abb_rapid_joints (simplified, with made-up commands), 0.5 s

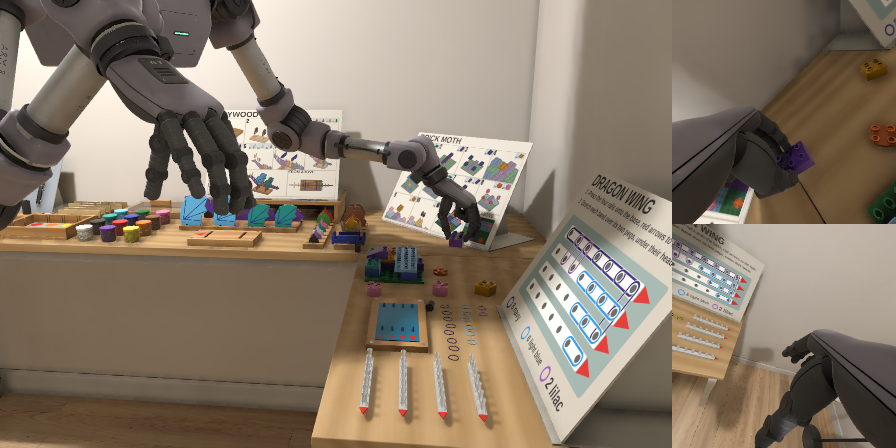R joints 7 24 133 21 -101 16, 450 -330 307, 0 0 -100, 100 0 0, 96, tips 15 -12 123, 26 105 124, 5 106 125, -16 106 122, -40 102 103. L joints 2 33 79 30 -47 5, 483 525 59, 0 1 -100, -99 -16 0, 25, tips 14 -26 124, 22 -66 125, 5 -66 125, -12 -42 56, -28 -40 51. Torso joints 633. Base. Camera 838 -745 414, -46 85 -25, 88 48 -1
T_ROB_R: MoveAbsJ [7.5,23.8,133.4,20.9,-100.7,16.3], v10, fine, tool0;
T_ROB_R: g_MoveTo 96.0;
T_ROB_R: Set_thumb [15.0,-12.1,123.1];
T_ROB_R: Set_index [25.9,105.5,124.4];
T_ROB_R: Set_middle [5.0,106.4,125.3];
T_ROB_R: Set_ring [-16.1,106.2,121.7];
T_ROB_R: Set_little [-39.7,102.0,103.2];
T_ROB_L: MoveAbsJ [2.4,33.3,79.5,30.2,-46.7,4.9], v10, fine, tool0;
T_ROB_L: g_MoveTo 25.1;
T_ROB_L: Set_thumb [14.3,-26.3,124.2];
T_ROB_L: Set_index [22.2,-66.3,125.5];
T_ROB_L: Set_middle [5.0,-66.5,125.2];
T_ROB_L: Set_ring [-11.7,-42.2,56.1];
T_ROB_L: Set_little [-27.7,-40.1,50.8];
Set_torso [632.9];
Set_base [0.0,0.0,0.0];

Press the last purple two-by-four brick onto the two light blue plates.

T_ROB_R: MoveAbsJ [7.5,23.7,133.4,20.8,-100.7,16.2], v10, fine, tool0;
T_ROB_R: Set_thumb [15.0,-12.0,123.1];
T_ROB_R: Set_index [25.9,105.4,124.4];
T_ROB_R: Set_middle [5.0,106.3,125.3];
T_ROB_R: Set_ring [-16.1,106.2,121.8];
T_ROB_L: MoveAbsJ [-2.0,37.3,87.3,48.2,-50.4,-17.8], v150, fine, tool0;
T_ROB_L: g_MoveTo 10.1;
T_ROB_L: Set_thumb [19.9,-65.3,106.6];
T_ROB_L: Set_index [20.2,-44.3,117.5];
T_ROB_L: Set_middle [5.0,-46.9,116.6];
T_ROB_L: Set_ring [-11.6,-42.2,56.1];
T_ROB_L: Set_little [-27.4,-39.7,51.0];
Set_base [0.1,0.1,0.0];
